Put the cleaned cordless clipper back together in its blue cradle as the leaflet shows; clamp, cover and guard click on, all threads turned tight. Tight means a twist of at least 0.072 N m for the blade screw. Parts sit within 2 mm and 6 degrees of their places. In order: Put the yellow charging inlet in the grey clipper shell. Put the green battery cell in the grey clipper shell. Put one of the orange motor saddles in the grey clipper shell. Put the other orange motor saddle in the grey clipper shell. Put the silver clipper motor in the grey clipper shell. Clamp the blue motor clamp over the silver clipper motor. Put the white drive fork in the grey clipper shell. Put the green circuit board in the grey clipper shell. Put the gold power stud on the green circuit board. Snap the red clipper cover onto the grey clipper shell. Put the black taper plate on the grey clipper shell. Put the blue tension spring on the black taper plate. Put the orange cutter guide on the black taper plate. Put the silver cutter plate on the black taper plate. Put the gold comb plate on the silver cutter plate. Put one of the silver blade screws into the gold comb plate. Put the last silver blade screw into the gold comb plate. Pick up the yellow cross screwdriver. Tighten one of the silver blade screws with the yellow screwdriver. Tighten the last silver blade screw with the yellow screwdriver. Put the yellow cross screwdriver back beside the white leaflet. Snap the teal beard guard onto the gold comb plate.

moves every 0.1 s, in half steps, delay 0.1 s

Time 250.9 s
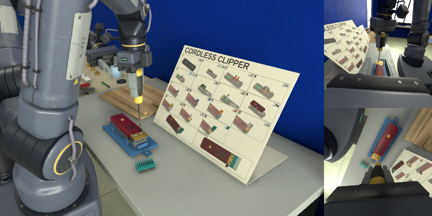C527 R479576419500600500545500590029e468490346 L460568451555526421418500443042e363510487

R498504499500612500500
R501504498500612500500
R502504497502614501500
R501504498500614500500
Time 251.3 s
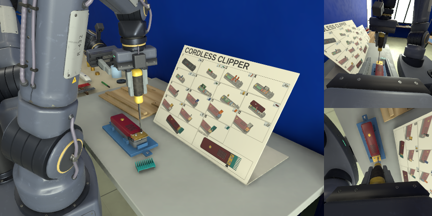C527 R479576419500600500595500531029e466490347 L460568451555526421418500443042e363510487

R499504497500614500500
R499504497500614500500
R501504494502614501500
R501504494502614501500e484496505
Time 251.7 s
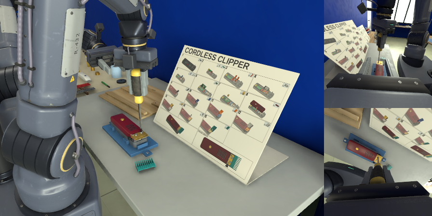C527 R479576419500600500588500453029e465489348 L460568451555526421418500443042e363510487

R500504496500616500500
R498504495500616500500
R498504495500614500500
R499504493502614501500
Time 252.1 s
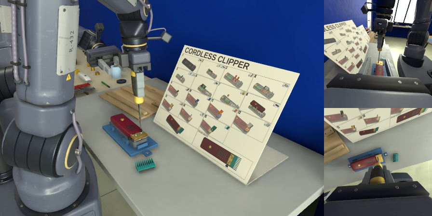C527 R480576419500600500527500404029e462488348 L460568451555526421418500443042e363510487

R497504496500614500500
R496504495500614500500
R496504495500612500500
R497504494502604501500
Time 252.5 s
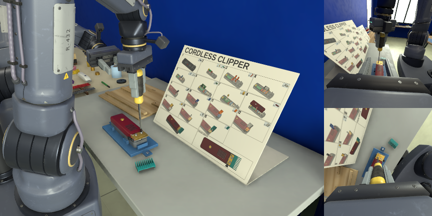C527 R479576418501600500449500414029e459488349 L460568451555526421418500443042e363510487

R500498496501558503500
R500492496501496503500
R499492497500442500500
R500494500500406500500
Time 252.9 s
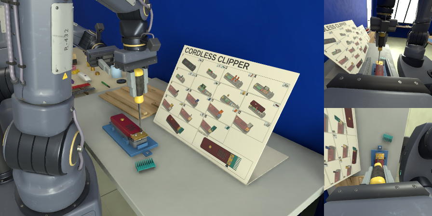C527 R480576418500600500430500429029e459488348 L460568451555526421418500443042e363510487

R498498499500390500500
R500500500500388500500
R500500500500384500500
R500498500500388500500
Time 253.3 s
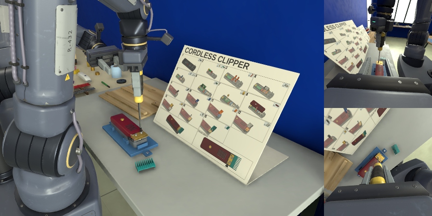C527 R480575418500600500501500400029e461488348 L460568451555526421418500443042e363510487

R498498499500388500500
R497498498501386498500
R497498501500386500500
R498498499500384500500
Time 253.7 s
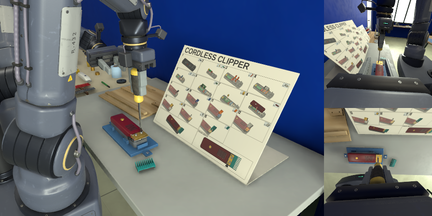C527 R479575419500600500574500433029e463489347 L460568451555526421418500443042e363510487

R497500498500386500500
R497500498500384500500
R497498498500388500500
R498498499500388500500
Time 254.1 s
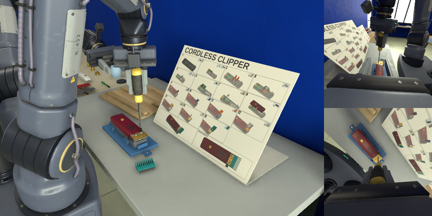C527 R479575419500600500600500510029e465489347 L460568451555526421418500443042e363510487

R496498495501386498500
R496498495501388498500
R497498496500388500500
R498500495500386500500e504500500
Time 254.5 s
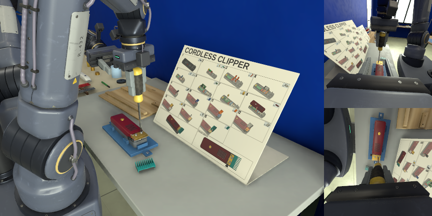C527 R478575419500600500560500580029e467490346 L460568451555526421418500443042e363510487

R498500495500386500500
R499498497500386500500
R500498496500388500500
R500500496500392500500
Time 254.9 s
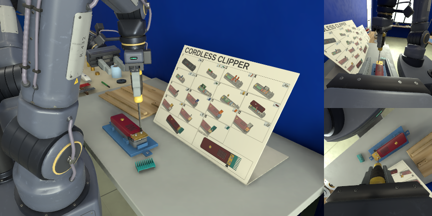C527 R478575418500600500481500598029e468490345 L460568451555526421418500443042e363510488

R497502496501424498500
R498504499500458500500
R499506497500474500500
R499506497500480500500
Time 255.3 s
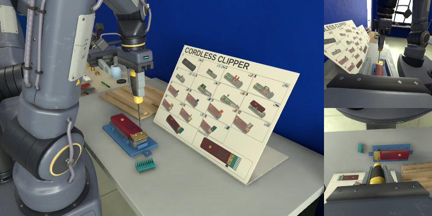C527 R479576418500600500438500578029e470491345 L460568451555526421418500443042e363510488

R498504499500488500500
R498504499
hold
R498504495502500501500
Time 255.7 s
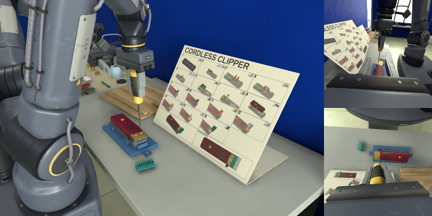C527 R479576418501600499432501573029e470491345 L460568451555526421418500443042e363510488

hold
R499504497
R497504498500508500500
R497504498500546500500
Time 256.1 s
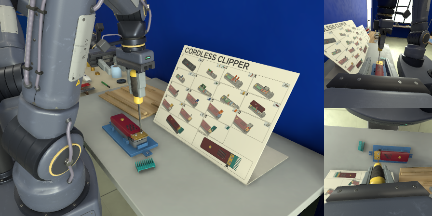C527 R479576418501600500432500573029e470491345 L460568451555526421418500443042e363510488

R497504496502588501500
R500504500501610503500
R499504502499614502500
R497504501500612500500
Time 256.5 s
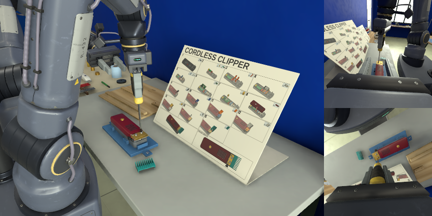C527 R479576418500600500485500599029e469490345 L460568451555526421418500443042e363510488

R500504500500614500500
R501504498502614501500
R501504498502614501500
R498504499501614498500
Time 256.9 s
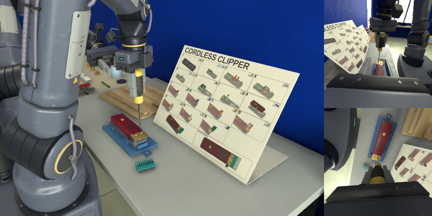C527 R479576419500600500562500579029e468490347 L460568451555526421418500443042e363510488

R501504498500612500500
R501504498500614500500
R500504496502612501500
R501504498500614500500
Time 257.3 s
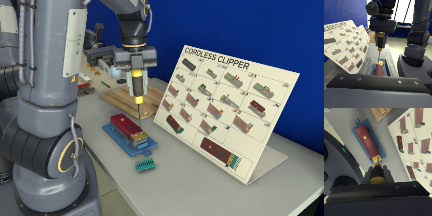C527 R479576419500600500599500511029e466489347 L460568451555526421418500443042e363510488

R499504497500616500500
R499506497500616500500e484498507
R501506494502608501500
R500504496502586501500
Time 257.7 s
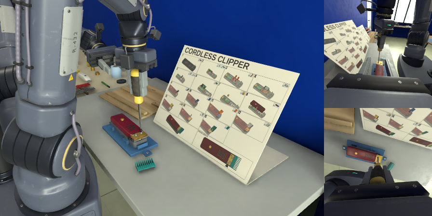C527 R479576419501600500576499436029e463489348 L460568451555526421418500443042e363510488

R498504495502558501500
R497506496500542500500
R497506496500538500500
R501506498499540502500
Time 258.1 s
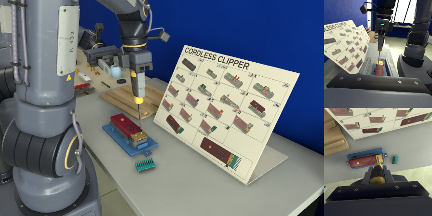C527 R479576419501600500545500410029e462488348 L460568451555526421418500443042e363510487

R500506496501544503500
R498506495502568501500
R498506495500596500500
R497506496500612500500
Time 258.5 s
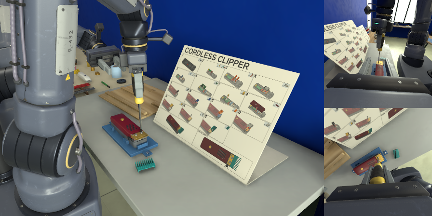C527 R480576419500600500505500400029e461488348 L460568451555526421418500443042e363510487

R497506496500612500500
R497506494502614501500
R498504495502606501500
R498498495502558501500
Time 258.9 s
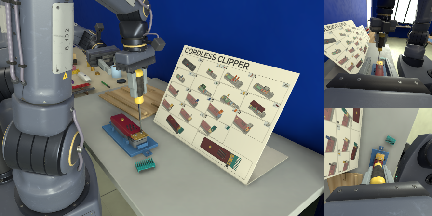C527 R479576418500600500432500427029e459488349 L460568451555526421418500443042e363510487

R497494496500498500500
R498492499500442500500
R499494497500406500500
R501498498500390500500
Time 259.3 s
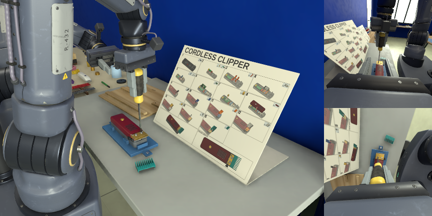C527 R479576418500600500441500419029e459488348 L460568451555526421418500443042e363510487

R501500498500386500500
R499498502498386499500
R496498503498386499500
R497498501500384500500
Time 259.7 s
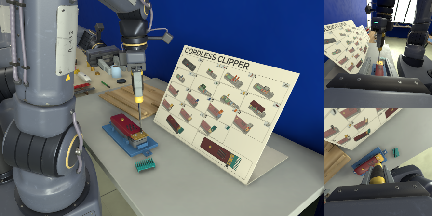C527 R479575419500600500520500402029e461488348 L460568451555526421418500443042e363510487

R498500499500394500500
R499500497500416500500
R499500497500444500500
R498498499500458500500
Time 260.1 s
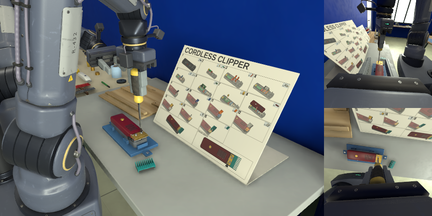C527 R479576419500600500577500437029e463489347 L460568451555526421418500443042e363510487

R498498499500462500500
R498498499500462500500
R498498499500458500500
R497498498500432500500e498498499
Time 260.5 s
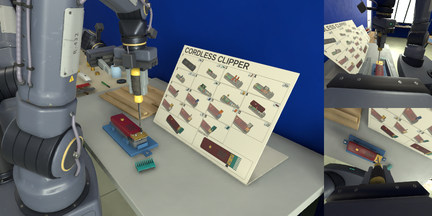C527 R479576419500600500592500461029e464489347 L460568451555526421418500443042e363510487

R497500496500404500500
R497498496500392500500
R499498497500386500500
R499498497500388500500
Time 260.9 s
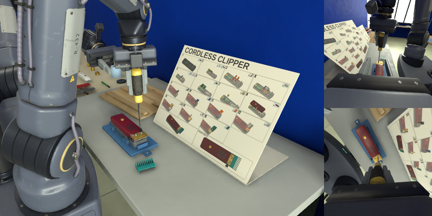C527 R479575419500600500596500529029e465489347 L460568451555526421418500443042e363510487

R497500496500386500500
R496500495500384500500
R497498496500388500500
R497498496500388500500
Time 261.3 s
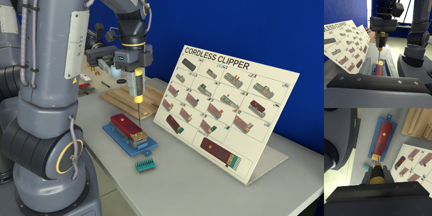C527 R478576419500600500544500590029e467490346 L460568451555526421418500443042e363510487

R497498496500384500500
R498500495500384500500
R500500496500390500500
R499502497500424500500
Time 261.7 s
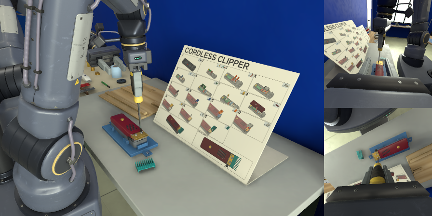C527 R478576418500600500464500593029e469490345 L460568451555526421418500443042e363510487

R502504497502456501500
R500506496502476501500
R499506497500480500500
R499506497500486500500
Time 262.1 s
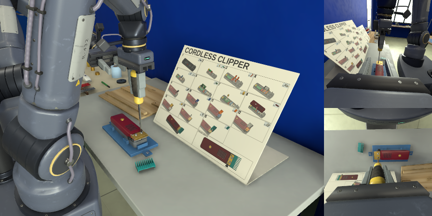C527 R479576418500600500436500577029e470491345 L460568451555526421418500443042e363510487

R497506498500496500500
hold
hold
R497506496502544501500
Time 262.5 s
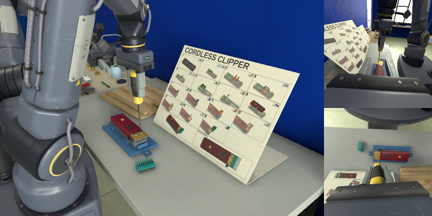C527 R478576418501600500433501574029e470491345 L460568451555526421418500443042e363510488

R497506498502590501500
R500506500501610503500
R499506502499614502500
R497506501500612500500
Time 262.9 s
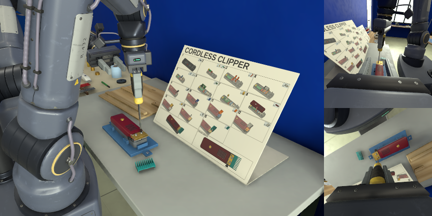C527 R479576418500600500487500599029e469491345 L460568451555526421418500443042e363510488

R498504499500612500500
R501504498502612501500
R501504498502616501500
R500504500500616500500e484496507
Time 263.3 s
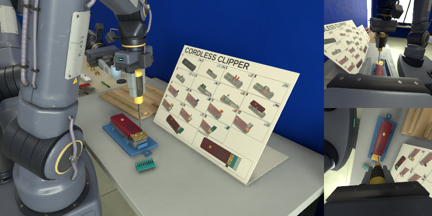C527 R479576419500600500562500578029e467490346 L460568451555526421418500443042e363510488

R500504500500612500500
R501504498500614500500
R502504497502614501500
R502504497502616501500
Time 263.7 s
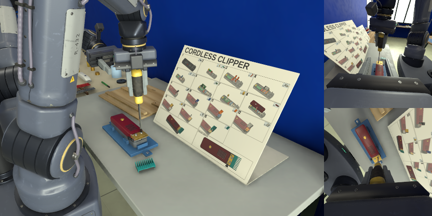C527 R479576419500600500600500509029e465489347 L460568451555526421418500443042e363510487

R499504497500612500500
R500504496500614500500
R500504496500614500500
R500504496500612500500
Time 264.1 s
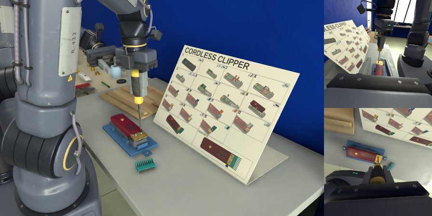C527 R479576419500600500576500435029e463489348 L460568451555526421418500443042e363510487

R500504496500614500500
R498504495500612500500
R498504495500612500500
R498504495500614500500
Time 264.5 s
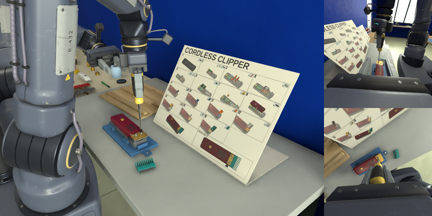C527 R480576419500600500505500400029e461488348 L460568451555526421418500443042e363510487

R497504496500614500500
R497504496500616500500
R497502494502606501500
R498498495502554501500
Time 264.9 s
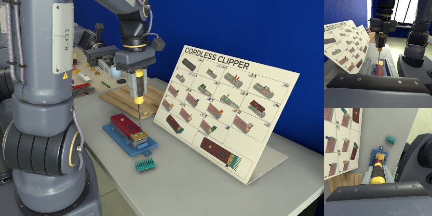C527 R479577418500600500432500427029e459488349 L460568451555526421418500443042e363510487

R497492496500496500500
R499490497500442500500
R498494499500406500500e503498499
R501498498500390500500
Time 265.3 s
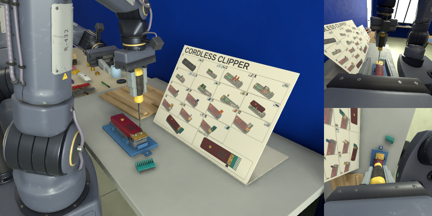C527 R479575418500600500443500418029e459488348 L460568451555526421418500443042e363510487

R500500500500388500500
R500498500500386500500
R500498500500386500500
R498498499500386500500
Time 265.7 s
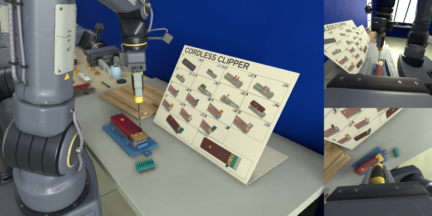C527 R480575419500600500521500402029e460488348 L460568451555526421418500443042e363510487

R498500499500386500500
R498500499500388500500
R498498499500388500500
R497498498501384498500
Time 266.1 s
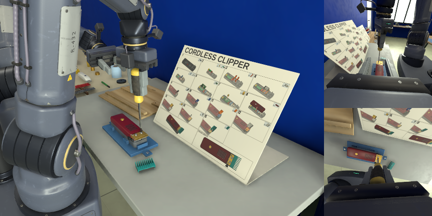C527 R479576419500600500585500448029e463489348 L460568451555526421418500443042e363510487

R495498497501384498500
R497500498500388500500
R496500500498388499500
R499498497500386500500
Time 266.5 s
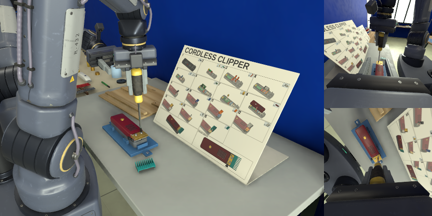C527 R479576419500600500596500528029e465489347 L460568451555526421418500443042e363510487

R497498496500384500500
R497498496500384500500
R497500496500386500500
R498498495500388500500
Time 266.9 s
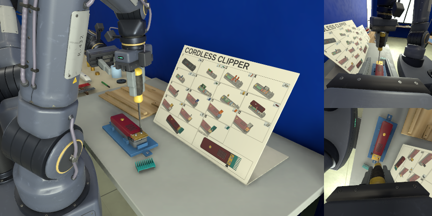C527 R478575419500600500543500590029e467490346 L460568451555526421418500443042e363510487

R498498495500388500500
R499498497500386500500
R499500497500394500500e502502497
R497502496501424498500
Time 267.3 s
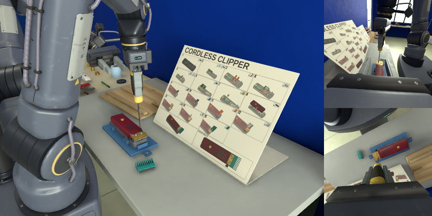C527 R478576418500600500464500593029e469490345 L460568451555526421418500443042e363510487

R497504496501456498500
R499506497500474500500
R501506498499478502500
hold
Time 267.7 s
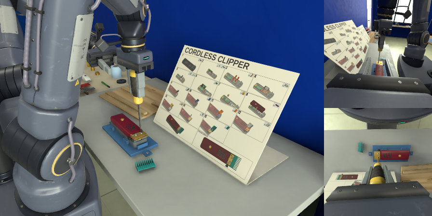C527 R478577418501600500435501576029e469491345 L460568451555526421418500443042e363510487

R500504496502496501500
hold
hold
R498504499500546500500
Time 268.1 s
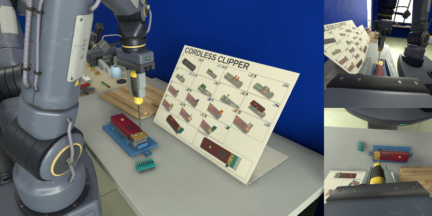C527 R479577418500600500432500574029e469491345 L460568451555526421418500443042e363510487

R496504500500592500500
R497504501500614500500
R497504501500612500500
R499504497502614501500
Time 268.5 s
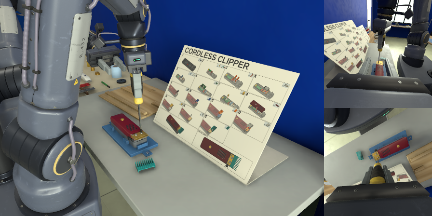C527 R478577418501600500487500599029e468490346 L460568451555526421418500443042e363510487

R501504498502614501500
R501504498502616501500
R498504499500614500500
R500504500500614500500
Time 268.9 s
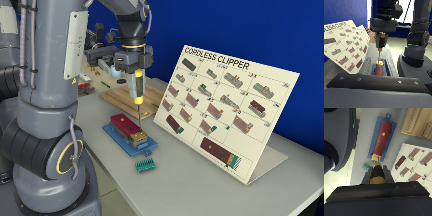C527 R479577419500600500563499578029e466490346 L460568451555526421418500443042e363510487

R500504500500614500500
R503504499499612502500
R502504497502612501500
R503504495502612501500
